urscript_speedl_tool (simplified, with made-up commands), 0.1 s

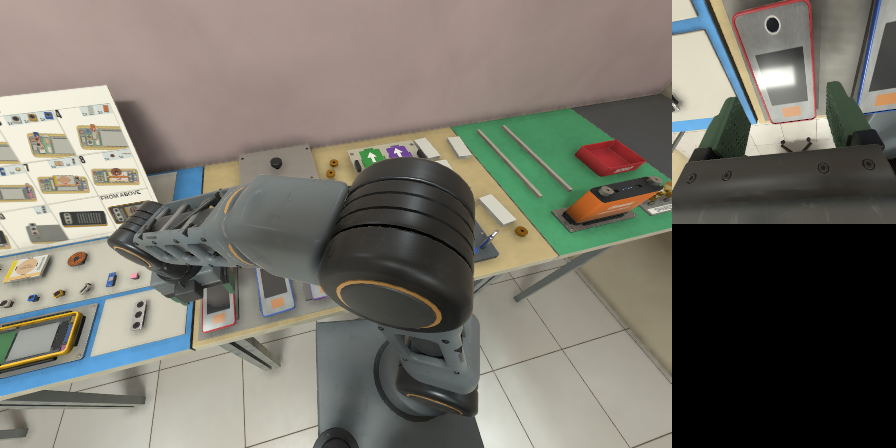R -250 484 192, 0 100 0, 96 0 28, 75. Base. Head -4 54. Camera 548, 0 81 58, 100 0 0

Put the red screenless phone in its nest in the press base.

speedl(in_tool([0.007, 0.000, 0.052, 0.00, 0.00, 0.00]), a=5)
rq_move(52)
set_base([0.000, 0.000, 0.00])
set_head([0.00, 0.00])
